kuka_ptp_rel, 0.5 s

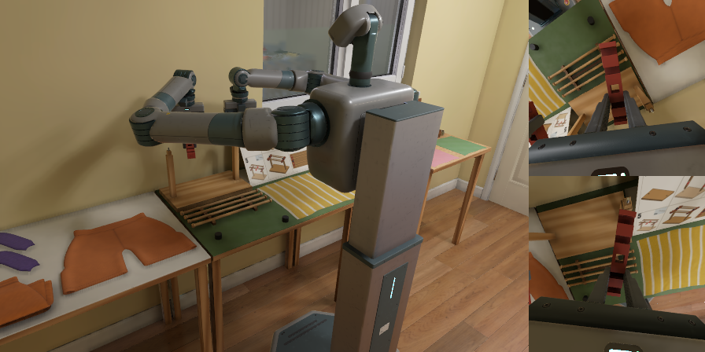R joints 89 5 -82 85 88 -97 -78, 590 84 1063, -1 0 -100, -37 -93 0, 29. L joints 82 45 -71 95 85 -103 27, 640 293 1067, 0 0 -100, 37 93 0, 29. Torso joints 773. Base. Camera -695 867 1622, 73 -52 -44, -57 -82 2

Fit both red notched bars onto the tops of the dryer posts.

R: PTP_REL {A1 0.93, A2 -2.81, A3 -0.45, A4 -17.03, A5 -1.54, A6 0.96, A7 -30.25}
R: GRIP(0.1)
L: PTP_REL {A1 2.93, A2 -8.96, A3 -1.60, A4 -23.46, A5 -3.46, A6 1.42, A7 1.89}
L: GRIP(0.0)
SET_torso({t1 1.7})
